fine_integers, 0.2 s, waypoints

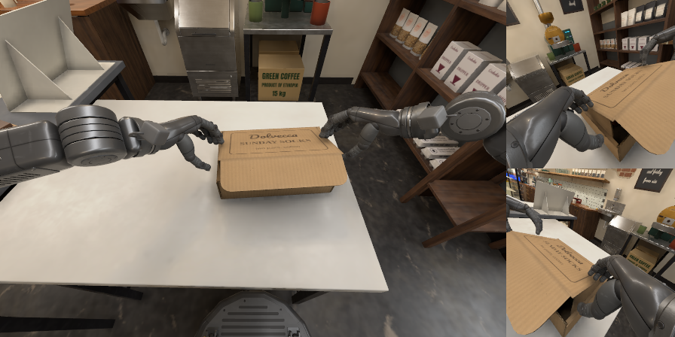R 484 -197 94, -1 47 -88, 86 45 23, 57, tips 15 10 124, 21 84 126, 4 82 125, -13 84 121, -27 86 110. L 458 97 93, 7 -46 -89, -93 29 -22, 58, tips 15 -10 124, 21 -83 125, 4 -83 125, -12 -84 121, -28 -86 109. Base. Head 0 43. Camera 145 0 424, 62 0 -78, 0 -100 0
48404,-19717,9400,-14011,-24597,-6010,5727,1529,1027,12439,2092,8354,12555,355,8152,12516,-1265,8397,12113,-2726,8562,10954,45843,9706,9327,16382,-23463,6312,5816,1516,-994,12411,2142,-8336,12514,415,-8284,12507,-1224,-8387,12129,-2754,-8614,10915,0,0,0,11,7520

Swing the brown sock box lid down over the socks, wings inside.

50055,-19664,12295,-13970,-24576,-6078,5697,1510,1009,12440,2098,8386,12555,381,8102,12511,-1265,8378,12111,-2727,8557,10956,47383,9850,12196,16380,-23472,6315,5863,1503,-938,12408,2146,-8315,12513,410,-8329,12529,-1220,-8432,12125,-2793,-8609,10914,23,-80,-2,5,7484
